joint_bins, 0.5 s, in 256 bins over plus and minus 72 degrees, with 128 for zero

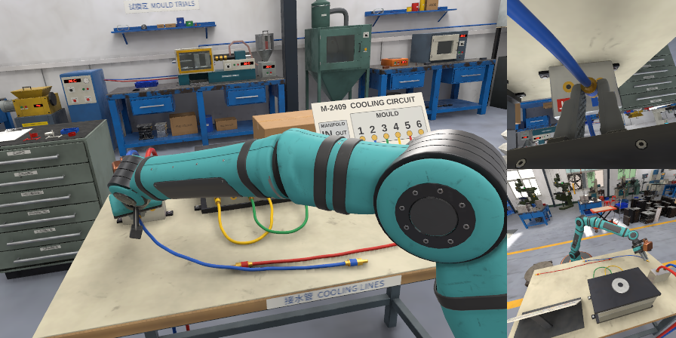R joints -41 21 82 -36 39 51, 832 558 940, 72 14 -68, -19 98 0, 14. Camera -12 447 1344, 91 -22 -36, -27 -96 -7

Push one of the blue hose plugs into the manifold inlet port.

128 142 112 120 142 146 1
